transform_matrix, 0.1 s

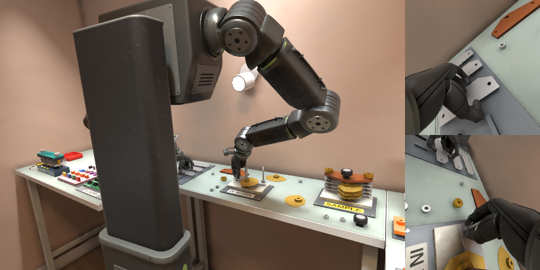R 410 -45 43, 0 0 -100, 80 60 0, 7, tips 12 29 104, 20 48 105, 5 49 105, -9 36 47, -18 35 42. L 436 223 8, -1 -8 -100, -99 14 0, 23, tips 13 -15 90, 14 -63 91, 5 -36 59, -8 -34 53, -18 -33 48. Base. Camera -497 -403 425, 85 48 -20, 47 -88 -8
right matrix: -0.599 0.801 0.001 0.410 0.801 0.599 0.002 -0.045 0.001 0.002 -1.000 0.043; gripper: 0.007; thumb: 0.012 0.029 0.104; index: 0.020 0.048 0.105; middle: 0.005 0.049 0.105; ring: -0.009 0.036 0.047; little: -0.018 0.035 0.042
left matrix: -0.141 -0.990 -0.008 0.436 -0.987 0.141 -0.078 0.223 0.078 -0.003 -0.997 0.008; gripper: 0.023; thumb: 0.013 -0.015 0.090; index: 0.014 -0.063 0.091; middle: 0.005 -0.036 0.059; ring: -0.008 -0.034 0.053; little: -0.018 -0.033 0.048
base: 0.000 0.000 0.000

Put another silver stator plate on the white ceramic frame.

right matrix: -0.599 0.801 0.001 0.410 0.801 0.599 0.002 -0.045 0.001 0.002 -1.000 0.042; gripper: 0.000; thumb: 0.013 0.038 0.102; index: 0.019 0.041 0.103; middle: 0.005 0.045 0.103; ring: -0.009 0.035 0.047
left matrix: -0.141 -0.990 -0.008 0.436 -0.987 0.142 -0.077 0.223 0.078 -0.003 -0.997 0.008; gripper: 0.008; thumb: 0.014 -0.018 0.089; index: 0.014 -0.060 0.090; middle: 0.005 -0.036 0.057; ring: -0.008 -0.034 0.051; little: -0.018 -0.033 0.046
